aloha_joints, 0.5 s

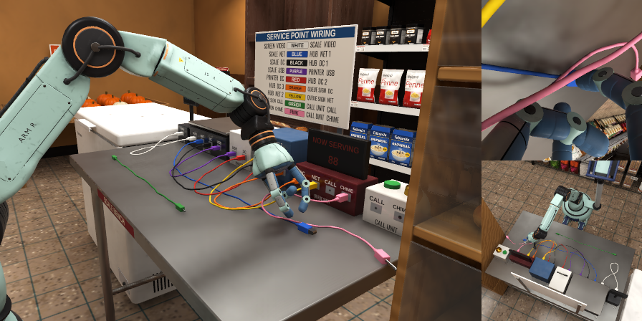R joints 9 19 85 -38 61 97, 545 -226 834, 3 -58 -81, 4 -81 58, 34, tips 0 28 102, 20 12 147, -20 12 147. Torso joints 30. Base. Camera 31 -738 1153, 57 77 -28, 81 -59 1
[0.160, 0.333, 1.475, -0.665, 1.060, 1.696, 0.24, 0.000, 0.028, 0.102, 0.020, 0.012, 0.147, -0.020, 0.012, 0.147, 0.030, 0.000, 0.000, 0.000]

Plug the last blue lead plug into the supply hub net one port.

[0.161, 0.359, 1.498, -0.680, 1.024, 1.733, 0.24, 0.000, 0.028, 0.102, 0.020, 0.012, 0.147, -0.020, 0.012, 0.147, 0.030, 0.000, 0.000, 0.000]
